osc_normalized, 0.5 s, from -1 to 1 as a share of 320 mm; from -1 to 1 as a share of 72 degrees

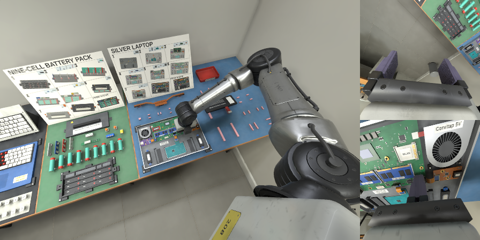R 381 -281 32, 0 1 -100, -50 -87 0, 0. L 512 403 416, 0 0 -100, 0 -100 0, 94. Base. Head -48 62. Camera 203 -48 694, 31 -35 -88, -74 -67 0

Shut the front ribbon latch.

[0.139, 0.095, 0.044, 0.000, 0.000, 0.000, 0.99, 0.000, 0.000, 0.000, 0.000, 0.000, 0.000, -1.00, 0.000, 0.000, 0.000, 0.000, 0.000]
